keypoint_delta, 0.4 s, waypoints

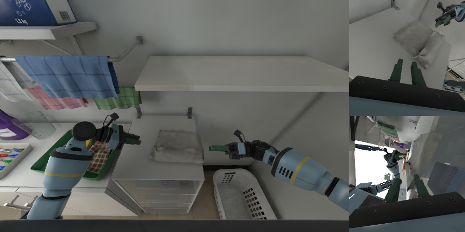R 180 485 298, -100 4 8, 7 89 45, 36. L -175 459 327, 75 61 24, 39 -13 -91, 22. Base. Head 0 43. Camera 1399, 0 68 73, 100 0 0

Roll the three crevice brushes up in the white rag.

R500499491500501485500494514 L494497500499502500495501508 B500500500 E499500
